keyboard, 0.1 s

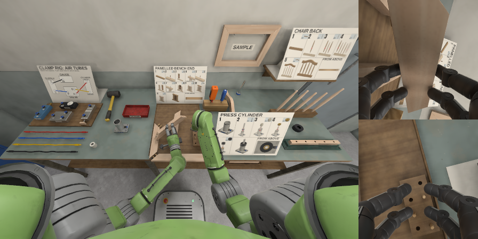R 129 666 409, 10 92 38, 97 -1 -23, 16, tips 19 -16 147, 18 16 146, -18 16 147, -18 -16 146. L -54 676 422, -20 15 97, -24 -97 10, 37, tips 19 26 145, 18 -27 146, -18 -23 145, -18 22 145. Base. Head 0 54. Camera 779, 0 81 58, 100 0 0

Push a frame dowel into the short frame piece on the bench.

R> d3 f13 w2 e1 L> d1 f1 s1 x15
